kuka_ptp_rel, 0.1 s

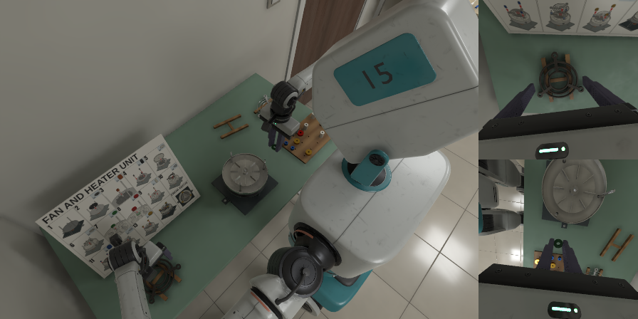R joints 99 34 -96 118 -84 86 -7, 369 -106 973, -1 -1 -100, 100 1 -1, 22. L joints 107 90 -123 107 -95 75 28, 352 480 872, 0 0 -100, 17 -99 0, 125. Torso joints 391. Camera 59 388 1809, 37 -37 -85, -71 -71 0

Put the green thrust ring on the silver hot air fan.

R: PTP_REL {A1 0.44, A2 -4.75, A3 1.06, A4 -3.96, A5 1.10, A6 0.79, A7 0.87}
R: GRIP(0.2)
